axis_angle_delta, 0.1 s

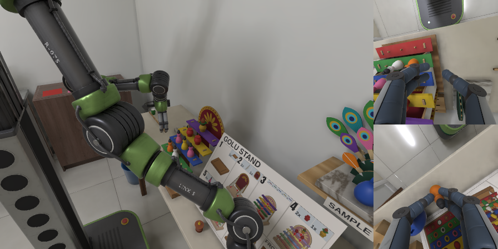R 355 -597 38, 8 15 -99, 49 86 17, 7, tips 0 -11 146, 12 14 147, -12 12 147. L 421 17 174, -4 -16 -99, 25 95 -16, 23, tips 0 21 145, 12 -20 146, -12 -19 146. Base. Camera 142 -745 666, 41 76 -51, 88 -47 -1

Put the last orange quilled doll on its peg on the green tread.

right position: 0.0 -0.1 0.7; gripper: 0.0; thumb: 0.0 0.6 -0.3; index: 0.0 -0.4 -0.2; middle: 0.0 -0.5 -0.2
left gripper: 2.4; thumb: 0.0 0.0 0.0; index: 0.0 -0.1 0.0; middle: 0.0 0.0 0.0
base: 0.0 0.0 0.0
